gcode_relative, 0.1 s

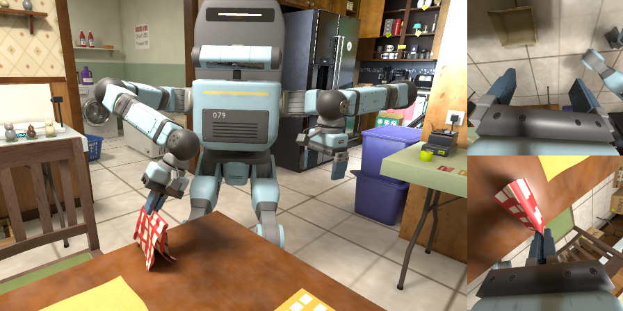R 758 -171 858, 25 -43 -87, 44 -75 50, 2. L 620 267 930, 0 0 -100, -88 -48 0, 94. Camera 1374 54 1192, -95 -4 -30, -5 100 2

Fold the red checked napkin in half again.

T1 G91 G1 X2.6 Y-3.6 Z5.6 A-3.1 B-1.9 C0.0 S3.9
